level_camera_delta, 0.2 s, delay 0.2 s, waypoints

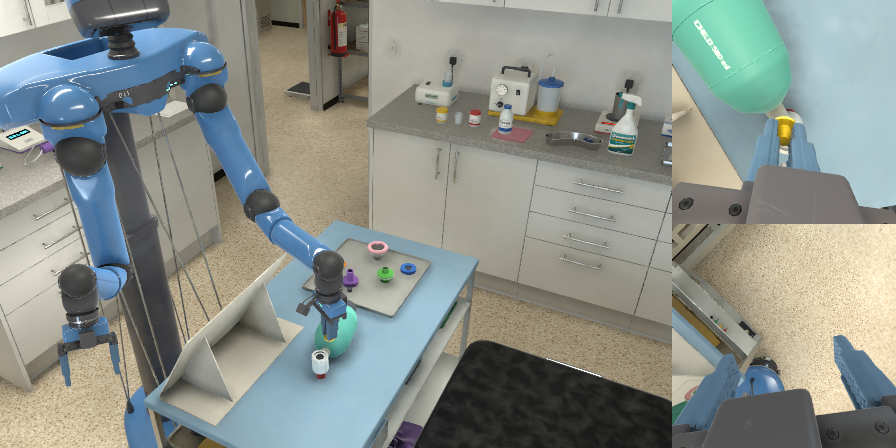R -581 1008 1001, 5 94 -34, -89 -12 -45, 94. L -40 1090 1219, -1 100 3, 53 3 -85, 13. Base. Camera 1222, -1 52 85, 100 2 0

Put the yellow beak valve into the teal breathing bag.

R500500500 L490511481497503498487 B500500500
